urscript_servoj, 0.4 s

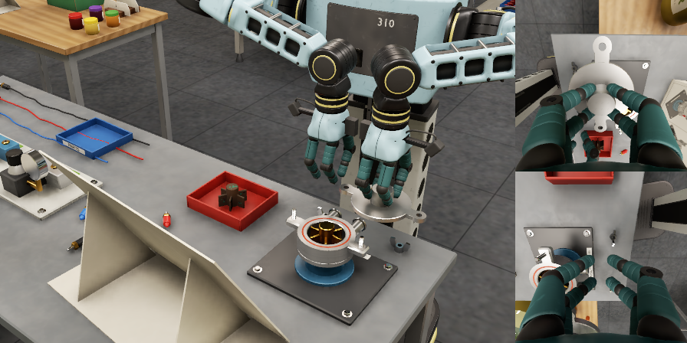R joints 113 12 -108 106 -71 71 95, 373 32 143, 1 3 -100, -99 13 -1, 16, tips 18 -16 130, 19 16 130, -19 15 130, -19 -15 130. L joints 116 44 -110 109 -73 83 53, 445 160 178, -1 1 -100, 99 -13 -1, 13, tips 19 15 129, 19 -15 130, -19 -14 129, -19 14 129. Torso joints 678. Base. Camera 1302 406 756, -74 -42 -52, -49 87 -1
servoj([1.9745, 0.2092, -1.8805, 1.8424, -1.2475, 1.2370, 1.6544]) # right
rq_move(219) # right
set_thumb([0.018, -0.016, 0.130]) # right
set_index([0.019, 0.016, 0.130]) # right
set_middle([-0.019, 0.015, 0.130]) # right
set_ring([-0.019, -0.015, 0.130]) # right
servoj([2.0199, 0.7671, -1.9282, 1.8973, -1.2803, 1.4455, 0.9182]) # left
rq_move(225) # left
set_thumb([0.019, 0.015, 0.129]) # left
set_index([0.019, -0.015, 0.130]) # left
set_middle([-0.019, -0.014, 0.129]) # left
set_ring([-0.019, 0.014, 0.129]) # left
set_torso([0.678])
set_base([0.000, 0.000, 0.0000])

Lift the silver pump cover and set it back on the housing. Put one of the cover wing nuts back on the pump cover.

servoj([1.9335, 0.1989, -1.9995, 1.9836, -1.3617, 1.1122, 1.7922]) # right
rq_move(214) # right
set_thumb([0.018, -0.017, 0.131]) # right
set_index([0.019, 0.017, 0.131]) # right
set_middle([-0.019, 0.017, 0.131]) # right
set_ring([-0.019, -0.017, 0.131]) # right
servoj([1.9341, 0.4769, -1.8880, 1.6258, -1.2598, 1.4155, 0.9384]) # left
rq_move(255) # left
set_thumb([0.018, -0.007, 0.119]) # left
set_index([0.023, 0.023, 0.103]) # left
set_middle([-0.015, 0.023, 0.103]) # left
set_ring([-0.015, -0.023, 0.102]) # left
set_torso([0.679])
